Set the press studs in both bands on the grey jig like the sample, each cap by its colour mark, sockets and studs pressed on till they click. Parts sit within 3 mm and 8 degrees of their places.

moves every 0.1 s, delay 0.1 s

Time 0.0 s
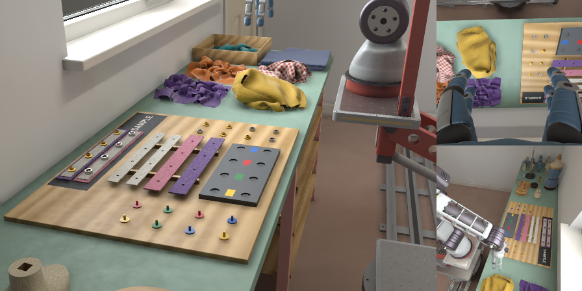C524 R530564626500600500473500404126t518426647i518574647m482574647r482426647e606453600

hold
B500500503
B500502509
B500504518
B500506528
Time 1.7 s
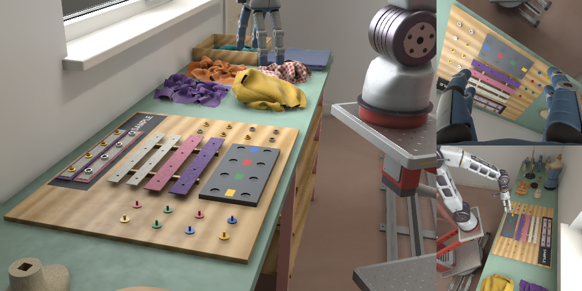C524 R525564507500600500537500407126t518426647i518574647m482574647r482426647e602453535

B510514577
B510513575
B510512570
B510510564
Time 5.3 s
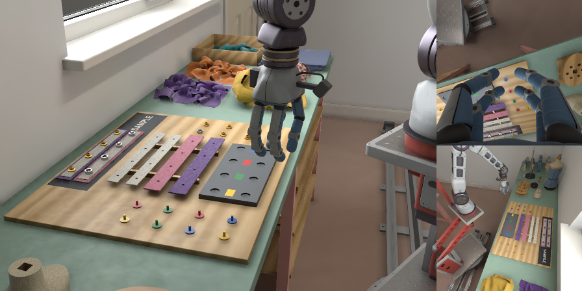C524 R524592455501600500440500420021t518479646i518516646m482516646r482484646e583460481

R485513507500518501500t500515494i500475489m500475489r500525489
R484513507500518500500t500501500i500501500m500501500r500499500
R484514508500518500500t500502500i500500501m500500501r500500501
R485514508500518500500t500497503i500513505m500509503r500491503
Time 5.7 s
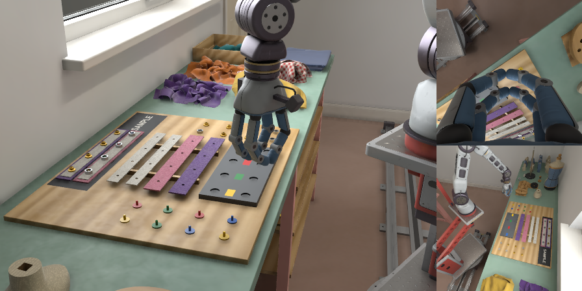C524 R517598458500600500420500440007t518485645i518508644m482510645r482490645e575464480

R485513508500518501500m500506502r500494502
R484513507500518501500
R485514507500518500500i500503501
R485515507500518500500
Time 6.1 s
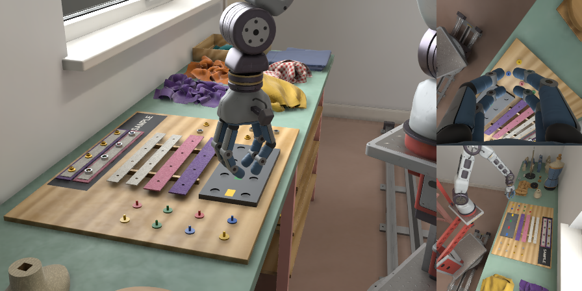C524 R509605462500600500405500467014t518485646i518515646m482515646r482485646e567468480

R488517506500518500500
R490518505500518500500
R493520504500518500500
R495520502500518501500
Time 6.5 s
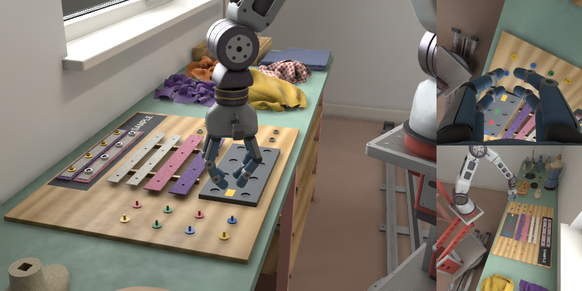C524 R505612464500600500400500491015t518485646i518515647m482515646r482485646e559473480

R497518501500518501500
R499515500500518500500
R500511500500518500500
R500507500500517500500
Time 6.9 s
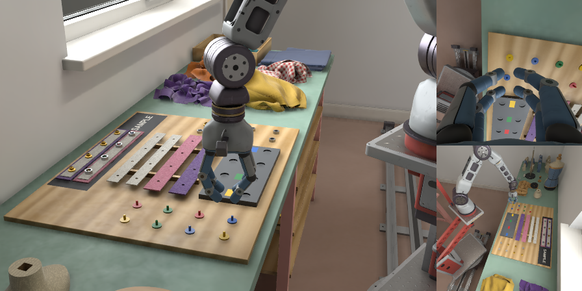C524 R505619464500600500402500522015t518485646i518515647m482515646r482485646e554477479

R501503500500510500500
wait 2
R500500500500500500500
R500501500
R500506499
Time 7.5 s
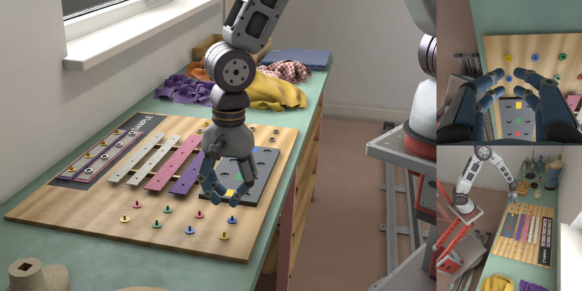C524 R505619464500600500404500528015t518485646i518515647m482515646r482485646e554477479

R500512497
R499519496
R499523495
R500520496
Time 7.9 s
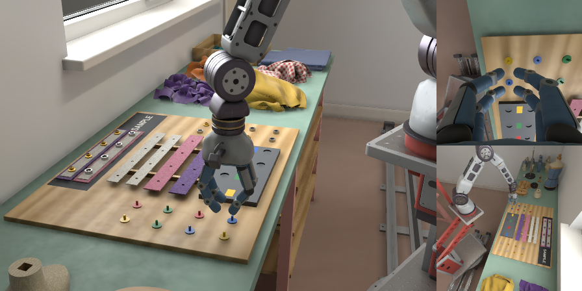C524 R505627462500600500404500528015t518485646i518515647m482515646r482485646e549482476

R500513498
hold
hold
hold
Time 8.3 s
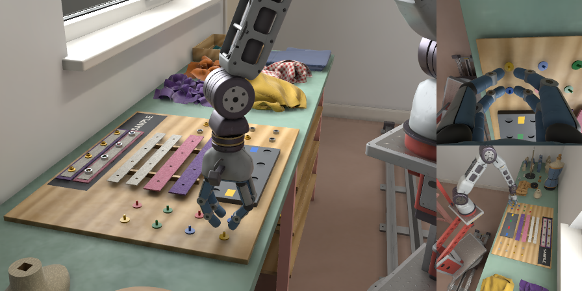C524 R505630462500600500404500528015t518485646i518515647m482515646r482485646e547484475

R500507500
R500513500
R500512500
R500507500t500501500i500498500m500499500r500501500
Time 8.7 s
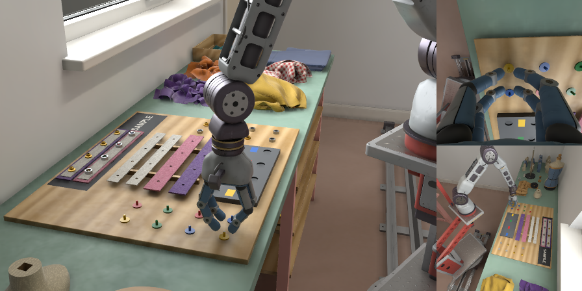C524 R505634462500600500404500528015t518485646i518515647m482515646r482485646e545487475

R500504500t500505500i500495500m500495500r500505500
R500502500
R500501500t500505500i500495500m500495500r500505500
Rt500505500i500495500m500495500r500505500
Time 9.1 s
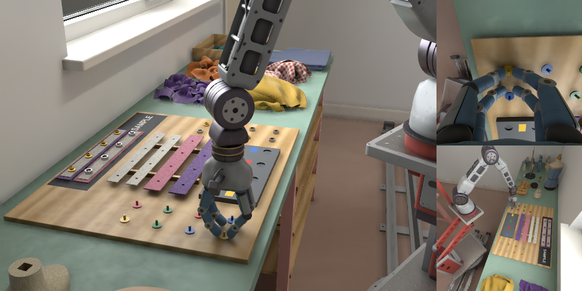C524 R505636462500600500404500528006t518489646i518511647m482511646r482489646e544488474

Rt500502500i500495500m500495500r500505500
Rt500499500i500499500m500495500r500505500
Rt500503499i500496498m500498499r500502499
Rt500505498i500493497m500496498r500504498
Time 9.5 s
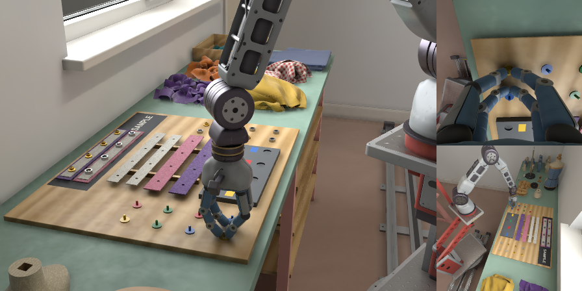C524 R504635462500600500404500528005t518490647i518510648m482507647r482493647e544488475

hold
Rt500505498
hold
R500497500
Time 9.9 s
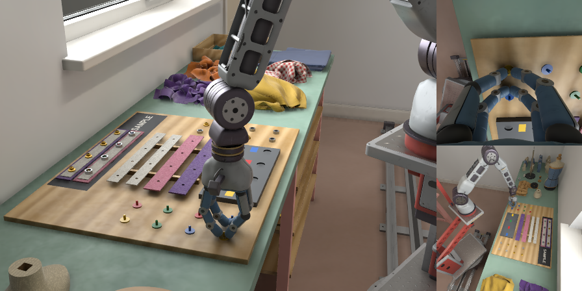C524 R505635462500600500404500528004t518491647i518510647m482507646r482493646e544488474

R500493500501500500500
R500489500502500500500
R500486502503500499500
R499482510503500499500
